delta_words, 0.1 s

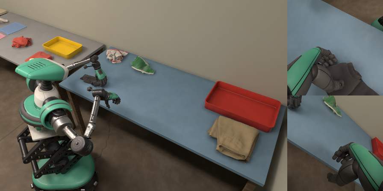R -256 1127 1118, -1 100 0, 54 0 84, 40, tips 15 19 124, 21 74 125, 4 75 126, -12 75 122, -28 77 109. L -424 1272 1526, -23 96 14, -66 -26 70, 54, tips 15 -12 125, 21 -81 125, 4 -81 125, -12 -81 121, -28 -84 110. Base. Camera 1296, -2 68 73, 100 3 0

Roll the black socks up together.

R right 0 tipaway 0 open 1t500499500i500499500m500500500l500501500 L down 2 open 1t500499500i500499500m500500500r500500500l500500500 B500500500
